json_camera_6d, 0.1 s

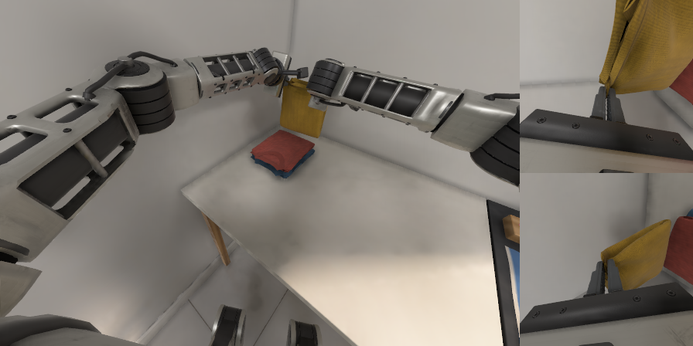R 201 -252 531, 33 -32 89, -27 87 42, 7. L 88 -320 603, 39 -30 87, -27 87 42, 5. Base. Camera 438, 0 -71 -70
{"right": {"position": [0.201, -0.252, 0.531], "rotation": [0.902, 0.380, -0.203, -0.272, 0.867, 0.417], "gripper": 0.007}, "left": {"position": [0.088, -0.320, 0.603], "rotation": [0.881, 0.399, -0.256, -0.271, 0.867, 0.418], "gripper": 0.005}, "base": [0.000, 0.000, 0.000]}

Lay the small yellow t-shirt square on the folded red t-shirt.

{"right": {"position": [0.207, -0.255, 0.541], "rotation": [0.901, 0.380, -0.210, -0.258, 0.858, 0.445], "gripper": 0.006}, "left": {"position": [0.094, -0.325, 0.614], "rotation": [0.883, 0.389, -0.262, -0.247, 0.860, 0.446], "gripper": 0.000}, "base": [0.000, 0.000, 0.000]}
